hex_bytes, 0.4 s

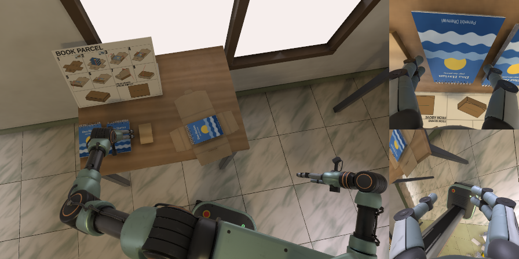R 474 1007 137, -44 87 20, 88 47 -7, 65, tips 0 -41 146, 12 40 147, -12 40 147. L -342 1117 341, -5 95 31, -99 0 -15, 116, tips 0 67 146, 12 -66 147, -12 -66 147. Base. Camera 1151, 1 95 32, 100 -2 0

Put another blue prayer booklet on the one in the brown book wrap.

8008008008008008007B980080080080080080080080080081B7F3857807809801156800800800800800800800800800800800800
